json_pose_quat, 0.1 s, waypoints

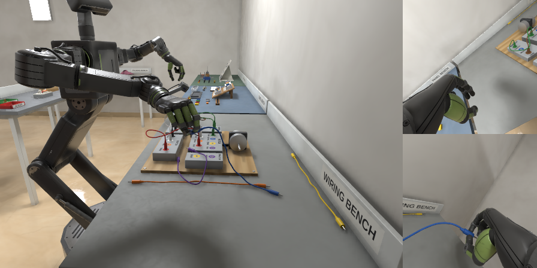R 551 -549 192, 45 -38 -81, 46 -68 57, 0, tips 18 35 106, 19 56 108, 6 45 63, -10 43 56, -22 42 51. L 362 316 235, 1 0 -100, -100 1 -1, 22, tips 15 -29 124, 23 -65 125, 6 -65 125, -10 -40 66, -22 -39 59. Base. Camera 608 -1152 407, -6 94 -33, 100 7 0
{"right": {"position": [0.551, -0.549, 0.192], "rotation": [0.263, 0.903, 0.300, 0.162], "gripper": 0.000, "thumb": [0.018, 0.035, 0.106], "index": [0.019, 0.056, 0.108], "middle": [0.006, 0.045, 0.063], "ring": [-0.010, 0.043, 0.056], "little": [-0.022, 0.042, 0.051]}, "left": {"position": [0.362, 0.316, 0.235], "rotation": [0.001, -0.705, 0.709, -0.003], "gripper": 0.022, "thumb": [0.015, -0.029, 0.124], "index": [0.023, -0.065, 0.125], "middle": [0.006, -0.065, 0.125], "ring": [-0.010, -0.040, 0.066], "little": [-0.022, -0.039, 0.059]}, "base": [0.000, 0.000, 0.000]}

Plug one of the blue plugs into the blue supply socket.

{"right": {"position": [0.613, -0.557, 0.236], "rotation": [0.328, 0.851, 0.355, 0.205], "thumb": [0.019, 0.043, 0.101], "index": [0.020, 0.048, 0.102]}, "left": {"rotation": [0.000, -0.705, 0.710, -0.003], "thumb": [0.015, -0.028, 0.125], "middle": [0.006, -0.066, 0.125], "ring": [-0.010, -0.040, 0.065], "little": [-0.021, -0.039, 0.058]}}
